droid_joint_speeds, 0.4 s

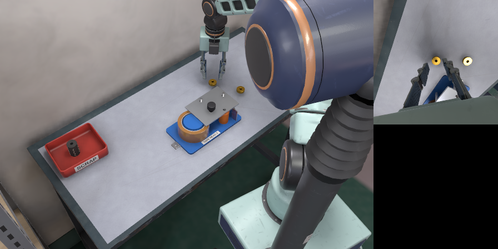R joints 36 59 42 76 -41 60 -135, 616 -132 60, 0 -1 -100, -54 -84 1, 45. Torso joints 354. Base. Camera -235 428 997, 56 -30 -77, -47 -88 0

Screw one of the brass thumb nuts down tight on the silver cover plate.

[-0.01, 0.05, -0.02, -0.02, -0.02, -0.03, -0.01, 0.68, 0.000, 0.000, 0.000, 0.000]
